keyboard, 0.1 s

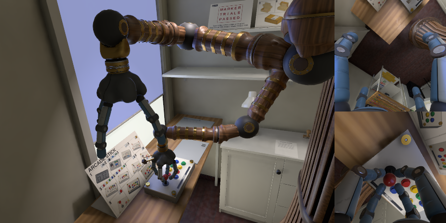R -67 765 870, 0 100 1, 31 0 95, 40, tips 0 -30 179, 29 0 179, 0 29 179, -30 0 179. L -133 273 506, 0 100 0, 47 0 88, 195, tips 0 110 179, 110 0 179, 0 -110 179, -110 0 179. Base. Camera 1722, -3 39 92, 100 7 0

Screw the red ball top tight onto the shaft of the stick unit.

R> q11 z2
